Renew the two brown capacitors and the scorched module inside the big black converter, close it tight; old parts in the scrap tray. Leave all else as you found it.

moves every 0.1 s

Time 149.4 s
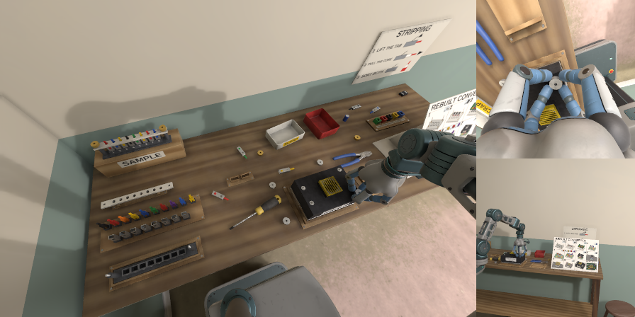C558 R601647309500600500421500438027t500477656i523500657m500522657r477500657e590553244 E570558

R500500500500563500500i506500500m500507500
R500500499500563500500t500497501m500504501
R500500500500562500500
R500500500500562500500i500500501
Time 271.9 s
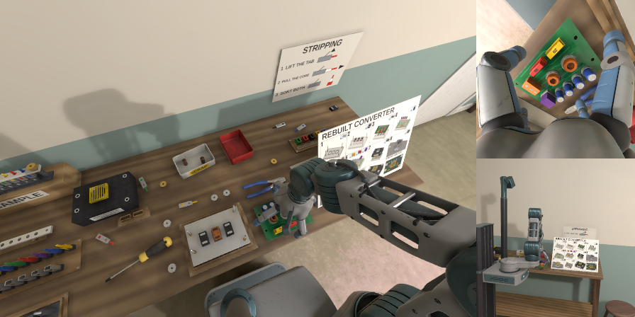C558 R541658297499600500464499593139t500421657i608500650m500579657r392500650e568548246 E570558

R500476500
R500484500
R500493500
R500498500
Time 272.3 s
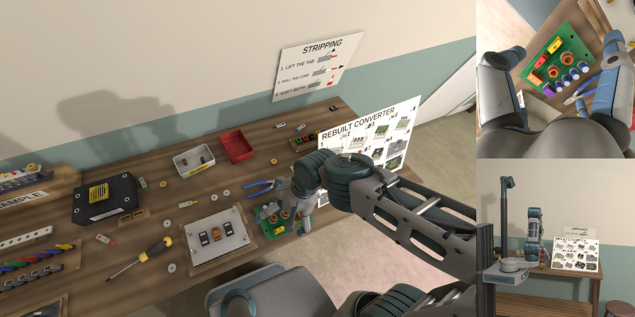C558 R541650297499600500464500593139t500421657i608500650m500579657r392500650e569547243 E570558

hold
hold
R495496499t500513500i516500488m500487500r484500488
R488491497
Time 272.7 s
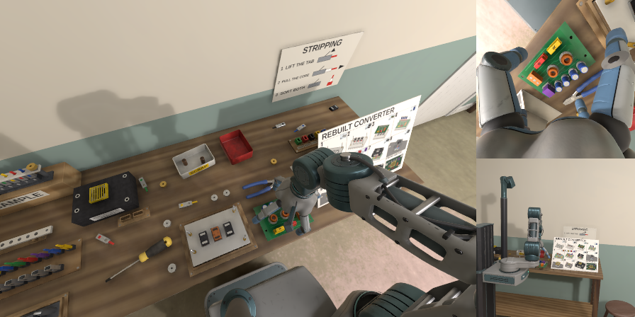C558 R540649297499600500464500593127t500428657i615500645m500573657r385500645e569547242 E570558

R476485493t500513500m500487500
R466482489t500513500m500488500
R456483487t500513500m500487500
R449487485t500512500m500488500
